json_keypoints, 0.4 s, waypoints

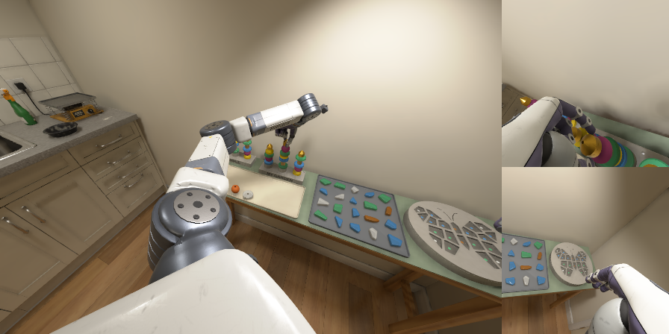R 477 31 424, 0 0 -100, 100 0 0, 96, tips 15 -12 123, 21 106 124, 4 106 125, -13 107 122, -28 104 102. L 542 596 202, 0 0 -100, -2 -100 0, 15, tips 5 -25 124, 26 -66 126, 7 -45 69, -10 -42 62, -22 -40 56. Base. Head 63 40. Camera 89 76 608, 35 68 -64, 89 -46 0
{"right": {"points": [477.2, 30.6, 543.6, 419.1, 30.7, 423.7, 535.1, 30.5, 423.6], "thumb": [14.9, -12.0, 123.1], "index": [21.1, 105.6, 124.2], "middle": [3.9, 106.3, 125.3], "ring": [-12.5, 106.7, 121.6], "little": [-28.1, 104.4, 102.2]}, "left": {"points": [541.7, 596.0, 322.5, 541.2, 578.1, 202.5, 541.9, 613.3, 202.4], "thumb": [5.2, -25.3, 124.3], "index": [26.0, -66.2, 126.1], "middle": [6.7, -44.8, 69.2], "ring": [-9.9, -42.1, 61.6], "little": [-21.7, -40.5, 55.6]}, "base": [0.0, 0.0, 0.000], "head": [1.094, 0.694]}

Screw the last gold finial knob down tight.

{"right": {"points": [477.3, 30.8, 543.5, 419.2, 30.8, 423.5, 535.2, 30.7, 423.4]}, "left": {"points": [541.5, 596.0, 322.5, 541.2, 585.7, 202.6, 541.6, 605.7, 202.5], "thumb": [17.8, -36.4, 121.0], "index": [17.2, -54.2, 122.7], "middle": [6.6, -44.8, 69.3], "ring": [-9.9, -42.1, 61.7], "little": [-21.1, -40.6, 54.8]}, "base": [-0.1, -0.2, 0.000], "head": [1.092, 0.693]}
